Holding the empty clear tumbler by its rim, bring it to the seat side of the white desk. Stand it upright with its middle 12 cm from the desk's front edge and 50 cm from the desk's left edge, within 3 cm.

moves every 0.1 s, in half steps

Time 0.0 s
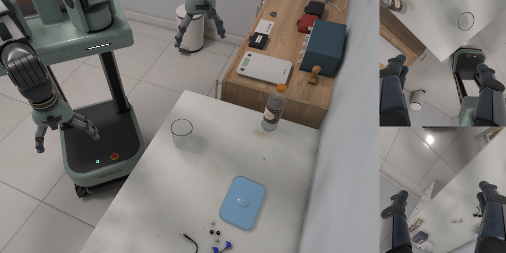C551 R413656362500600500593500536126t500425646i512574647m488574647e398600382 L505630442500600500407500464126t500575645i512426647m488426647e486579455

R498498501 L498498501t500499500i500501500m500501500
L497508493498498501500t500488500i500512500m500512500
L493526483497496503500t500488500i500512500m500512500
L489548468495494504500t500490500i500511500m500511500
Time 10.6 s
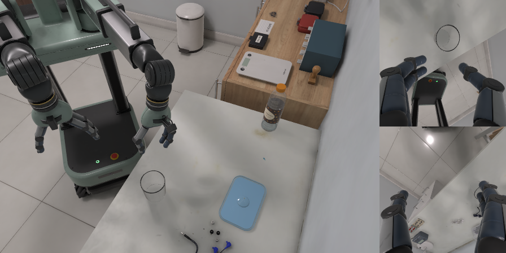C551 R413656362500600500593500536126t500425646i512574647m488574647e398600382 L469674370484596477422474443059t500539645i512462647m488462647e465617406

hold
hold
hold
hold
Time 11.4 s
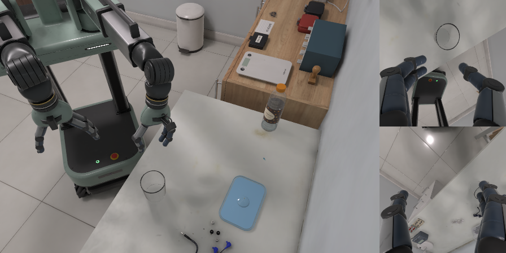C551 R413656362500600500593500536126t500425646i512574647m488574647e398600382 L468673371484596478422474443059t500539645i512462647m488462647e465617406

done
